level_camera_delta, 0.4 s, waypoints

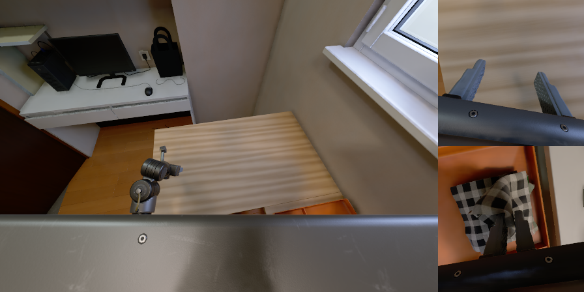R 591 720 -59, 25 95 -16, 16 -21 -96, 12. L -234 699 301, 3 91 42, 98 5 -17, 70. Base. Head 0 58. Camera 845, 0 85 53, 100 0 0

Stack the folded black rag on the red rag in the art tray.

R513503434503500503497 L500500500 B500500500
